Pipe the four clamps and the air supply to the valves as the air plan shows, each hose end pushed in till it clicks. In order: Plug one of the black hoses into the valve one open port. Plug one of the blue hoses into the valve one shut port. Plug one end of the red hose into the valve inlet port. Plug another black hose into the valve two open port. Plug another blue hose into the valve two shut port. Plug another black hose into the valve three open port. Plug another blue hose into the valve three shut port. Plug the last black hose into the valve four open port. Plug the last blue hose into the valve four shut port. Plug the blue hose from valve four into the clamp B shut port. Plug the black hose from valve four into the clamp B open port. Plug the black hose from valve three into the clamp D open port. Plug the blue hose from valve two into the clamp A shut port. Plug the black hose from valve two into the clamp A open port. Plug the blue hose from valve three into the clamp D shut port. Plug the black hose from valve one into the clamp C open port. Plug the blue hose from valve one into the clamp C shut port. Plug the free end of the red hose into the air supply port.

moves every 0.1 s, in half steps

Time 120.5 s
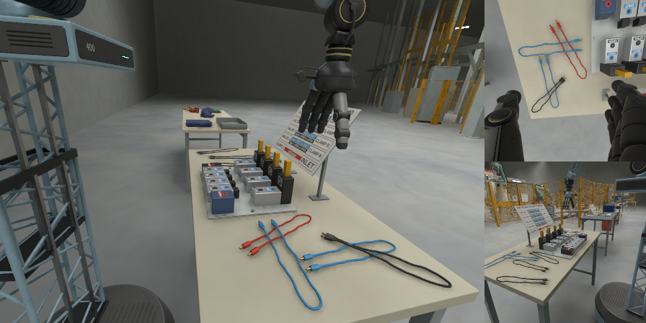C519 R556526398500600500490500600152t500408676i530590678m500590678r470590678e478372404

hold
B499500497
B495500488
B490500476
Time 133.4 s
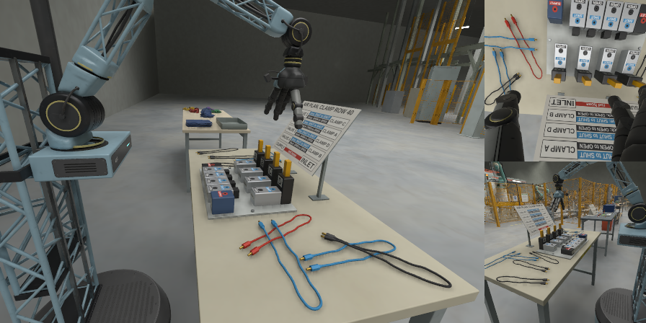C519 R541526457500600500473500596152t500407676i530623658m500590678r470623658e431423443

hold
R492506512t500501500m500499500
R483514526t500504500m500496500
R467524549t500508500m500493500
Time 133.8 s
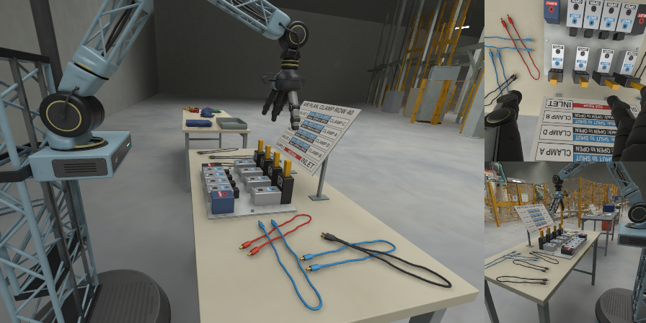C519 R538528461500600500473500596152t500410676i530624657m500587679r470624657e430423444

R454530569502500500500t500510500m500491500
R440540587t500510500m500490500
R432546598502502502500t500509499m500490499
R428550604502502502500t500507499m500490499
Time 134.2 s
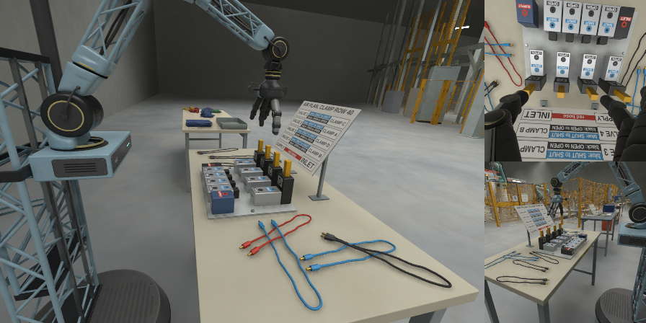C519 R525538480500600501474499596128t500423676i530624657m500573678r470624657e425421449

R428550606504500500500t500506500m500490500
R428548606504500500500t500506500m500490500
R428548604t500507500m500489500
R428550604504500502500t500508500m500489500
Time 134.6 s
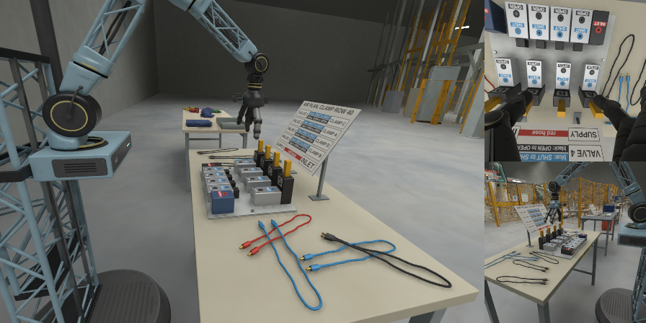C519 R510549503500600503474497597108t500430676i530624657m500561678r470624657e421420457

R428550604t500508500m500489500
R430548604504500502500t500508500m500489500e491510548
R430550606t500509499m500488496e493512552
R429550606504502500500t500509500m500488491
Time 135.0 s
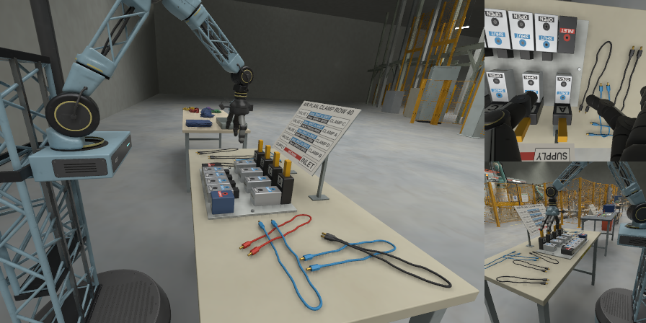C519 R494560526499600505474495597084t500439676i530624657m500546676r470624657e420422467

R430550602504502500500t500509500m500489487
R428548602t500509500m500490486
R428550606504500502500t500509499m500491491
R429550606t500510495m500490496
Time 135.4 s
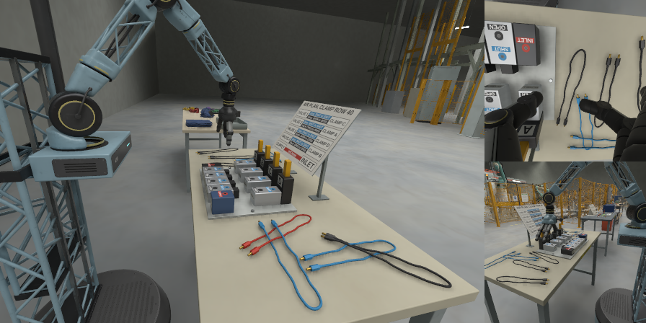C519 R479571549498600507476493597060t500449675i530624657m500532661r470624657e419426479

R430550604504500500500t500511490m500490499
R430550604504500500500t500511486m500489500
R430548602504500500500t500510487m500495500e486534568
R438544591504500500500t500509491m500496500e483532562
